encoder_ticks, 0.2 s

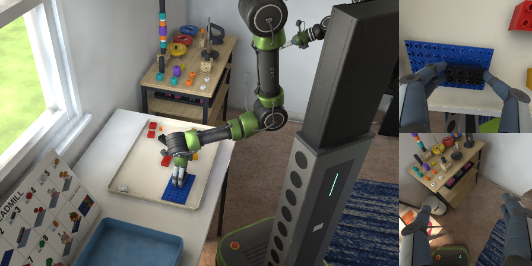R joints 25 -10 126 55 -92 62, 512 -273 328, 72 1 -69, 1 -100 0, 126, tips 0 -75 146, 12 74 147, -12 74 147. L joints 73 -18 95 34 -94 63, 200 416 31, -2 3 -100, 75 -66 -4, 62, tips 0 39 144, 12 -41 146, -12 -41 146. Torso joints 795. Base. Camera -812 876 1166, 69 -36 -63, -44 -90 4
2330,1939,3487,2674,999,2753,126,0,-75,146,12,74,147,-12,74,147,2881,1842,3134,2440,981,2760,62,0,39,144,12,-41,146,-12,-41,146,795,0,0,2048

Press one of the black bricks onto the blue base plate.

2330,1939,3487,2674,999,2753,126,0,-75,146,12,74,147,-12,74,147,2881,1842,3132,2439,982,2760,72,0,46,145,12,-46,146,-12,-46,146,795,0,0,2048
